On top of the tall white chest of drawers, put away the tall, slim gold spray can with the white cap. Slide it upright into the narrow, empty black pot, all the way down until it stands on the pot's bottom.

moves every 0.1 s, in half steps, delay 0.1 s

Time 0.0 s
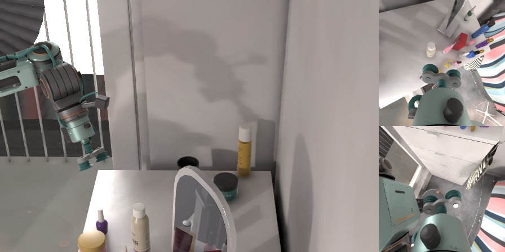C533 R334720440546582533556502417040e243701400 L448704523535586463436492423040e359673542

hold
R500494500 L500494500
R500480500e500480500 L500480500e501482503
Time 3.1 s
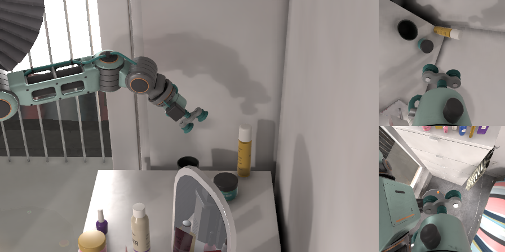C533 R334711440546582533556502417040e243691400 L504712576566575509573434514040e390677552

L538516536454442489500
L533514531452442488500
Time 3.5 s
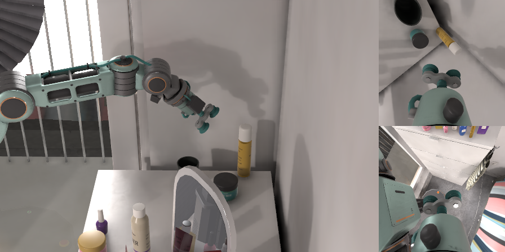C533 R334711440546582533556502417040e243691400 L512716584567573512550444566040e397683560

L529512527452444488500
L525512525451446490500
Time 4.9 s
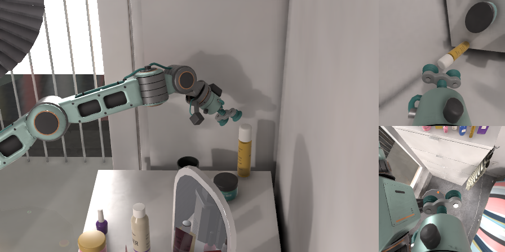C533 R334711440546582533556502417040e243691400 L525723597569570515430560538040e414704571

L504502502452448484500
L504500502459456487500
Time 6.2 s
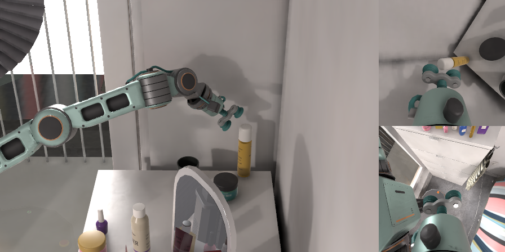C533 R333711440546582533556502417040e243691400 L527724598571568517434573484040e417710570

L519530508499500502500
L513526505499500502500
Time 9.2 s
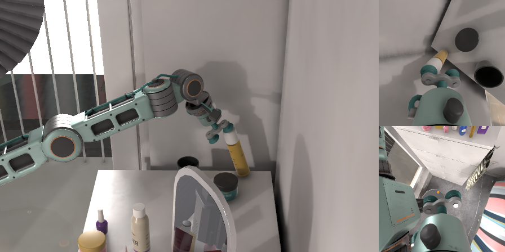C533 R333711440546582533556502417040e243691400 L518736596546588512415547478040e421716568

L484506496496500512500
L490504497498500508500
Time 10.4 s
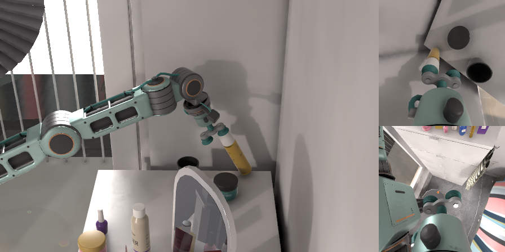C533 R334711440546582533556502417040e243691400 L515736595539591510411541477000e420715569

L480472494499500502500
L472460492
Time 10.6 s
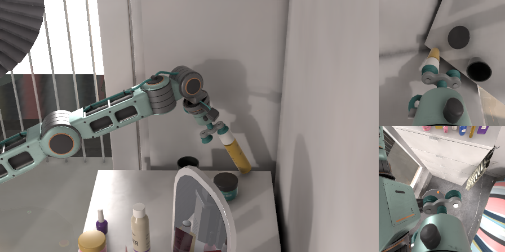C533 R334711440546582533556502417040e243691400 L515735596540591510412541477000e419714569

L459450487499502502500
L448446484
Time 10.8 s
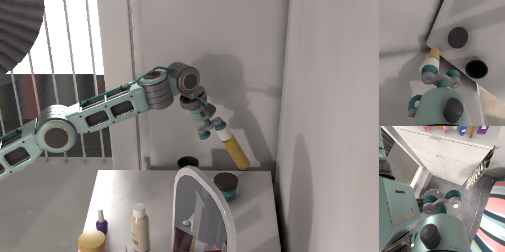C533 R334711440546582533556502417040e243691400 L513730595541591510412542477000e417709568

L433444481498500508500
L427444480499500515500
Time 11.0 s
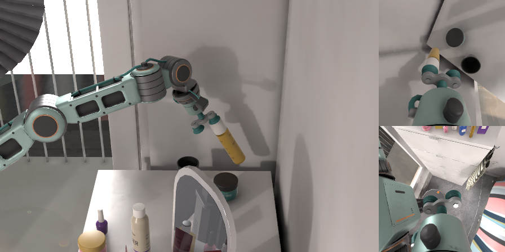C533 R334711440546582533556502417040e243691400 L508724593542590510413543478000e411700567

L428448478494502524500
L433456476491502534500
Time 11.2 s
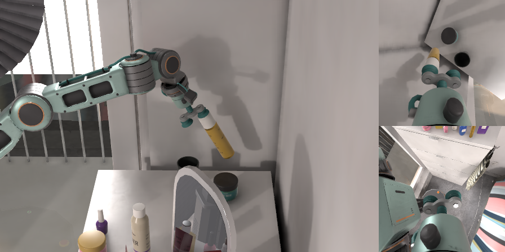C533 R333711440546582533556502417040e243691400 L500718591540591510411541478000e406692566

L449468480490502536500
L464480483492500532500
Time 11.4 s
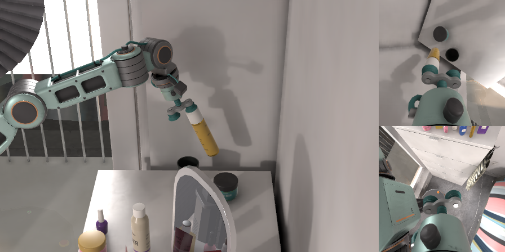C533 R333711440546582533556502417040e243691400 L492713589531595507408531478000e404690563

L472490490494500528500
L477496492494502524500
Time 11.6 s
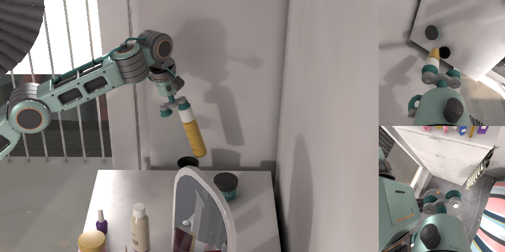C533 R334711440546582533556502417040e243691400 L489710587521598505405522477000e406692562

L482498495494500520500
L486500497496500516500
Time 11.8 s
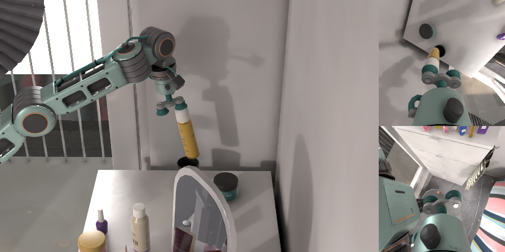C533 R334711440546582533556502417040e243691400 L487709586514599503404514477000e408694562

hold
hold
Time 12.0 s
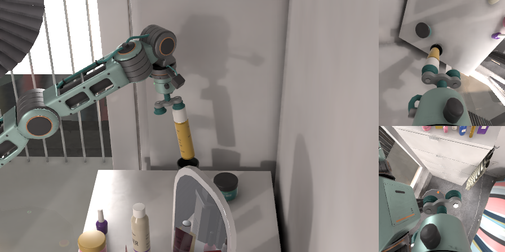C533 R333711440546582533556502417040e243691400 L486709586510599502403510477000e410697563

L495502497498500508500
hold
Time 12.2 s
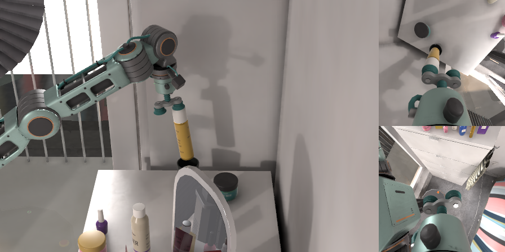C533 R334711440546582533556502417040e243691400 L486709586509600502403510477000e410697563

R499500502
hold
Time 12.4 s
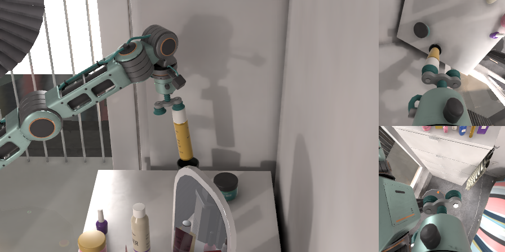C533 R334711440546582533556502417040e243691400 L486709586508600502403509477000e411698563

hold
hold
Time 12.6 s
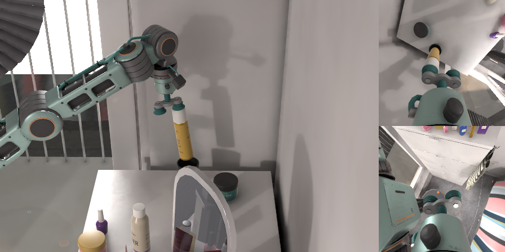C533 R334711440546582533556502417040e243691400 L486709586508600502403509477000e411698563

L490504497498500508500
hold
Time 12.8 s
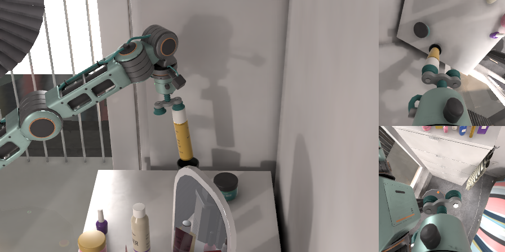C533 R334711440546582533556502417040e243691400 L485709586508600502403508477000e411698563

hold
hold
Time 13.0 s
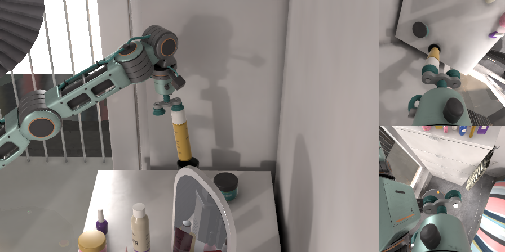C533 R334711440546582533556502417040e243691400 L485709585507600502403508477000e410697563

L496506500
L499508502
L501512503496500507500
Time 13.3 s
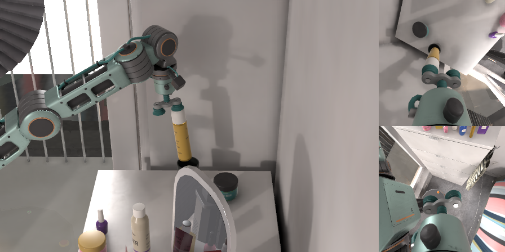C533 R334711440546582533556502417040e243691400 L485710586507600502403508477000e410697563

L503518504495500509500e494498506
L503526504495500509500e489488503
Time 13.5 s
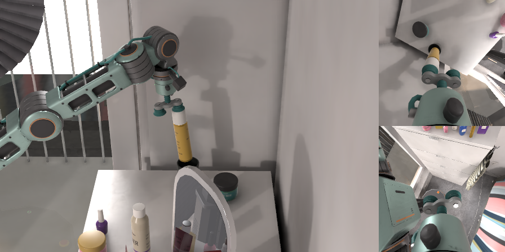C533 R333711440546582533556502417040e243691400 L486710586507600501403507477000e411699564

L502530501497500510500e496500500
L500536500497500510500e503514499
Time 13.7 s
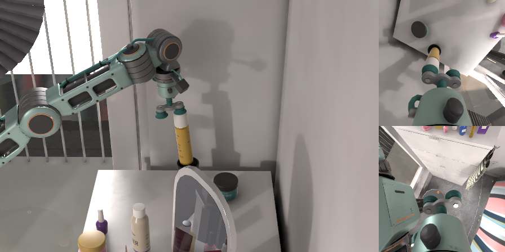C533 R334711440546583533556502417040e243691399 L487713587505600500403505477000e410696564

L503540499497500510500e505518498
L504544500496500512500e510522498
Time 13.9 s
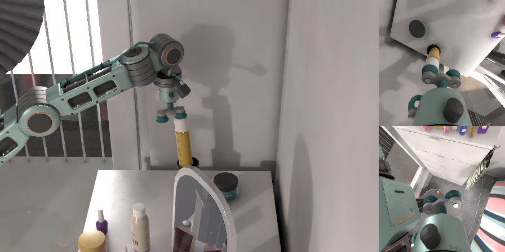C533 R333711440546582533556502417040e243691399 L487717587504600500403504477000e410696564

L506544501496500512500e512524499
L505540503497500510500e511524501
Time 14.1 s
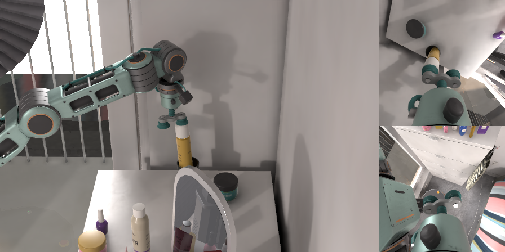C533 R333711440546582533556502417040e243691400 L488722587502600499403502477000e411697564

L501534503497500510500e509524500
L500526500497500510500e509520500
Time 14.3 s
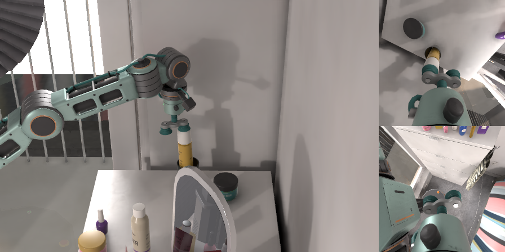C533 R334711440546582533556502417040e243691399 L489726587500600499403500477000e411698565

L500520500e507518499
L498514499498502508500e505518498
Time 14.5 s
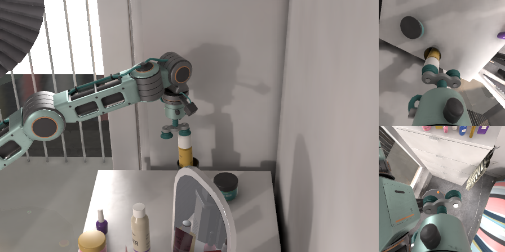C533 R334711440546582533556502417040e243691400 L489729587499600498403498477000e412699565

L498508499e504516497
Le505512496
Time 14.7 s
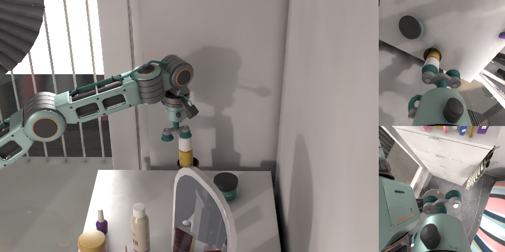C533 R334711440546582533556502417040e243691399 L489731587498600498403498477000e413700565

L496504500e503512499
Le502512496
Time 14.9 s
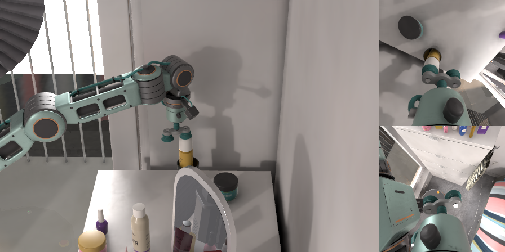C533 R333711440546582533556502417040e243691399 L490731587498600499403498477000e413700565

Le505512496
Le505512496
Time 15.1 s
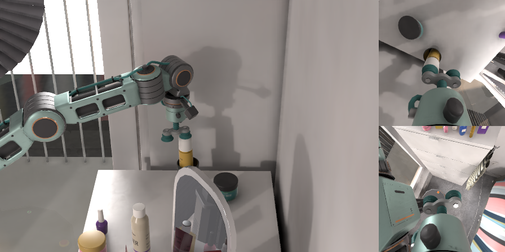C533 R333711440546582533556502417040e243691400 L489731587498600499403498477000e412700565

Le505512496
L500500500500500500530
hold
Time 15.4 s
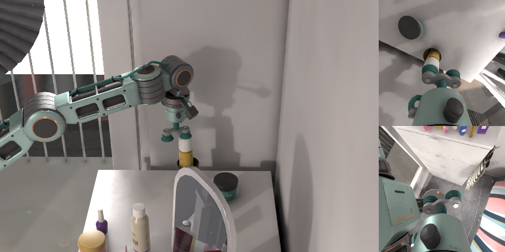C533 R333711440546582533556502417040e243691400 L489731587498600499403498477000e413700565

L498500499
hold
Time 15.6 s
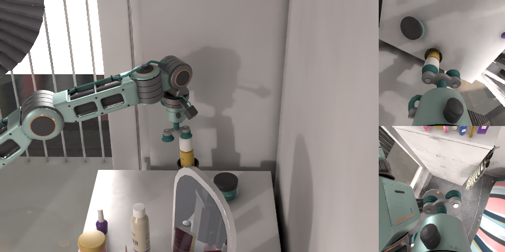C533 R333711440546582533556502417040e243691400 L490731587501600499403500477040e411698565

hold
Le498496508
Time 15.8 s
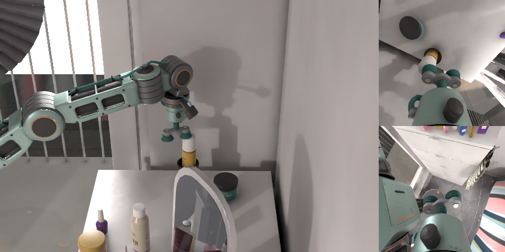C533 R333711440546582533556502417040e243691400 L490731587499600499403499477040e412699565

L497500501499500502500e491490518
Le490488519
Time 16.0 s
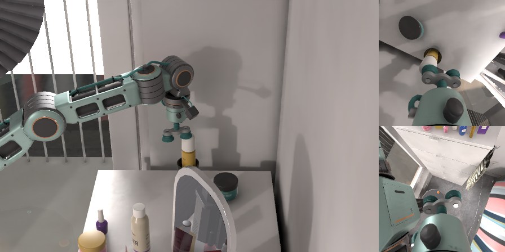C533 R334711440546582533556502417040e243691400 L490731587498600499403498477040e412699566

Le491492522
Le496500525
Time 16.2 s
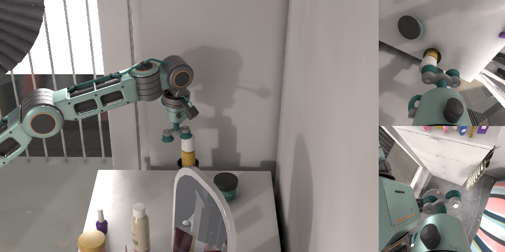C533 R334711440546582533556502417040e243691400 L489731587498600498403497477040e411698567

Le499506527
L503500499e506516532
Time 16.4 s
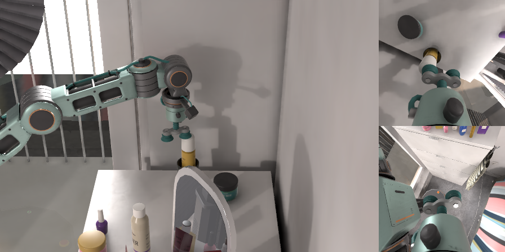C533 R333711440546582533556502417040e243691400 L489731587498600499403498477040e410698569

Le510524528
Le514532525
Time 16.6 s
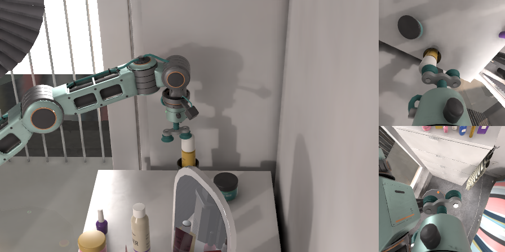C533 R334711440546582533556502417040e243691400 L490731587498600499403498477040e410699573

L497500501e516536525
L494492499e507516513
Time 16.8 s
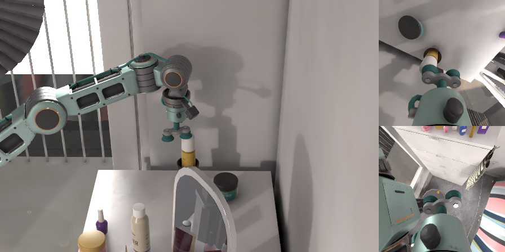C533 R334711440546582533556502417040e243691400 L490731587498600499403498477040e412702575

L490482497500500500500e493490501
L483472493502500492500
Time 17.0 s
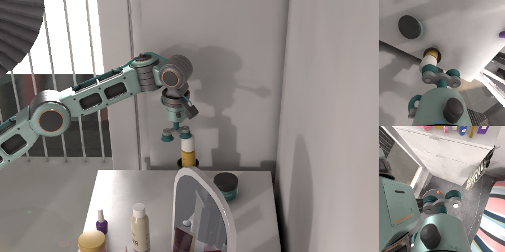C533 R334711440546582533556502417040e243691400 L489730587498600498403498477040e412705577

L477468492504500484500
L472470494506500476500
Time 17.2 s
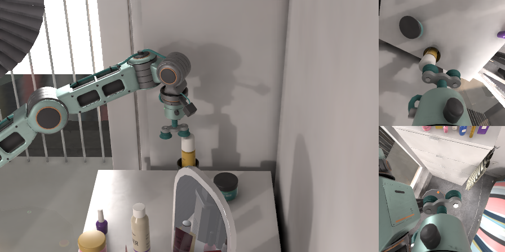C533 R334711440546582533556502417040e243691400 L488728587500600499403500477040e410701577

L471478496509500471500
L472484494509498466500
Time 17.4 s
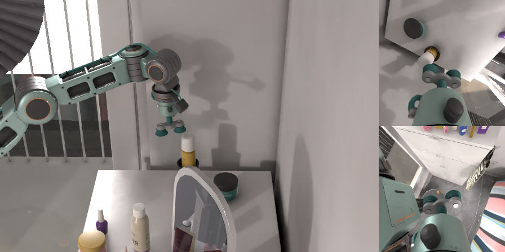C533 R334711440546582533556502417040e243691400 L485725586509600502403509478040e404692575

L472486492507498465500
L471484491507500465500
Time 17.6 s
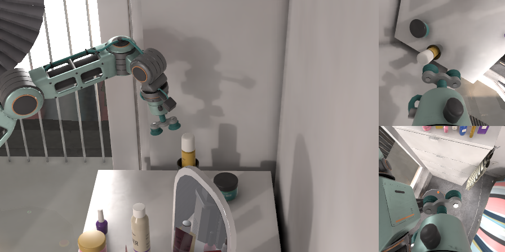C533 R333711441546582533556502417040e243691400 L482723586521598505405522478040e398684565

L471486491507500465500e469478375
L467490494509500466500
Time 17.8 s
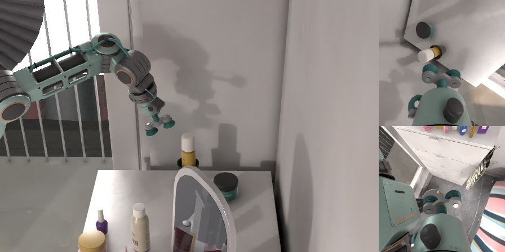C533 R334711440546582533556502417040e243691400 L479722584534594507409535479040e393679551

L464492495509500466500
L458494494509498471500
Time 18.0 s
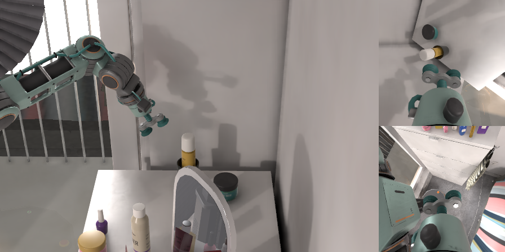C533 R334711440546582533556502417040e243691400 L475721583546588510414547480040e390677538

L457496491507498479500
L464498490505500487500
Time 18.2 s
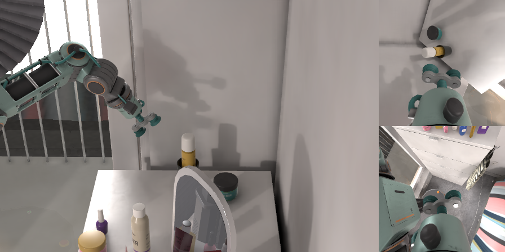C533 R334711440546582533556502417040e243691400 L471720583556582513421558481040e386677528

L474500493
L488502498500500500500
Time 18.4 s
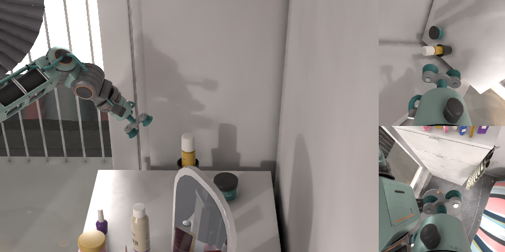C533 R333711440546582533556502417040e243691400 L466719582561578514424563482040e382677523

hold
hold
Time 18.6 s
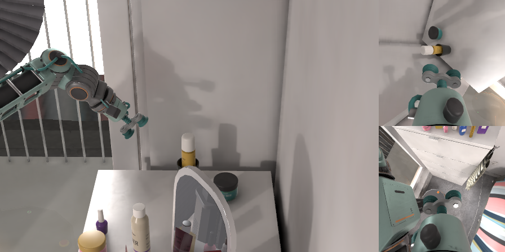C533 R333711440546582533556502417040e243691400 L465719581561578514424563482040e381677522

hold
hold
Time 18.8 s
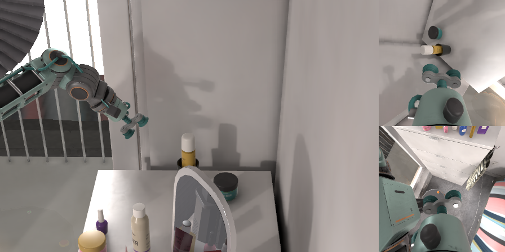C533 R334711440546582533556502417040e243691400 L465720581561578514424563482040e381677522

hold
L500498500
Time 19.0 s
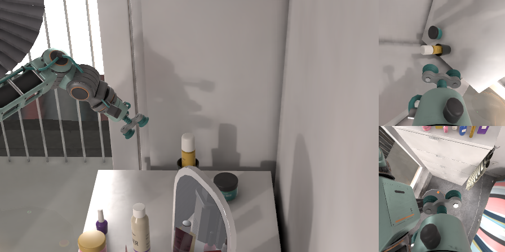C533 R334711440546582533556502417040e243691400 L465720581561578514424563482040e381677522

L502496501
L504496502
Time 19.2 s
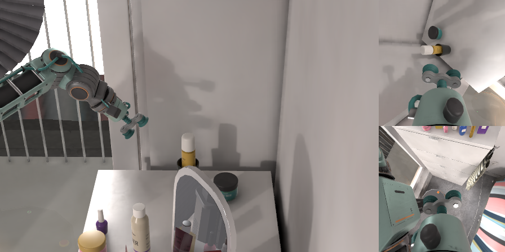C533 R333711440546582533556502417040e243691400 L465719581561578514424563482040e381677522

hold
hold
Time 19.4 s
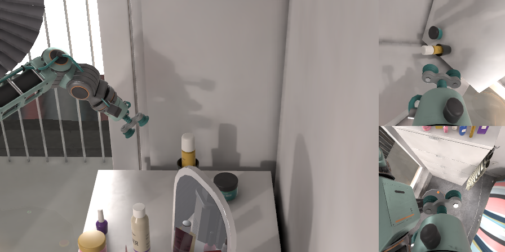C533 R334711440546582533556502417040e243691400 L465719581561578514424563482040e381676522

L498500499
hold
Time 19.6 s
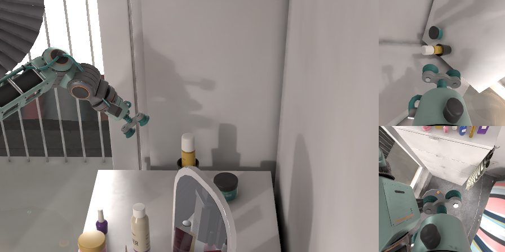C533 R334711440546582533556502417040e243691400 L465719581561578514424563482040e381676522

hold
hold
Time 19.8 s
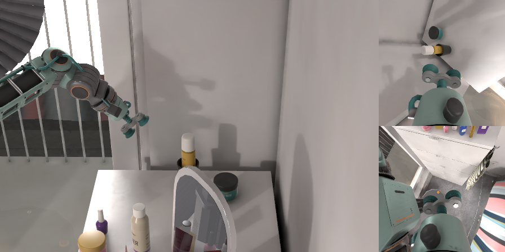C533 R333711440546582533556502417040e243691400 L465719581561578514424563482040e381676522

hold
hold
